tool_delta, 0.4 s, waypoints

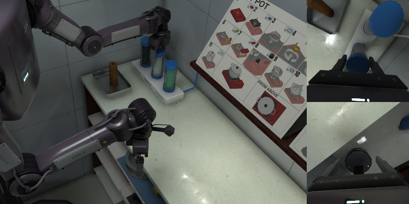R 0 907 717, 0 100 0, 1 0 -100, 110. L 67 926 1327, 0 100 -1, 59 1 81, 68. Base. Camera 1082, 3 67 74, 100 -5 0

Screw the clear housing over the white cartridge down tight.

R500501500500500500500 L501500500500501449460 B500500499
